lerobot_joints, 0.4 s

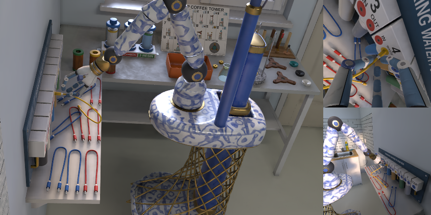R joints -5 19 0 127 8 -10 56, 589 40 203, 70 4 -71, 38 -87 33, 21, tips 0 -19 147, 15 9 147, -16 10 146. Torso joints 561. Base. Camera 508 1519 1253, -17 -79 -59, -98 11 14
{"j1.pos": -4.5, "j2.pos": 18.6, "j3.pos": 0.5, "j4.pos": 127.1, "j5.pos": 8.0, "j6.pos": -10.4, "j7.pos": 55.8, "grip.pos": 15, "thumb_x.pos": 0.0, "thumb_y.pos": -18.9, "thumb_z.pos": 146.6, "index_x.pos": 14.6, "index_y.pos": 8.6, "index_z.pos": 146.5, "middle_x.pos": -16.5, "middle_y.pos": 9.9, "middle_z.pos": 146.5, "t1.pos": 561.2, "forward.pos": 0.0, "left.pos": 0.0, "turn_left.pos": 0.0}

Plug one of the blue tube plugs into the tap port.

{"j1.pos": 37.9, "j2.pos": 21.5, "j3.pos": 37.5, "j4.pos": 122.1, "j5.pos": -7.4, "j6.pos": 6.4, "j7.pos": 56.2, "grip.pos": 15, "thumb_x.pos": 0.0, "thumb_y.pos": -18.9, "thumb_z.pos": 146.7, "index_x.pos": 16.6, "index_y.pos": 9.6, "index_z.pos": 146.5, "middle_x.pos": -16.9, "middle_y.pos": 9.4, "middle_z.pos": 146.0, "t1.pos": 561.2, "forward.pos": 0.1, "left.pos": 0.0, "turn_left.pos": 0.0}
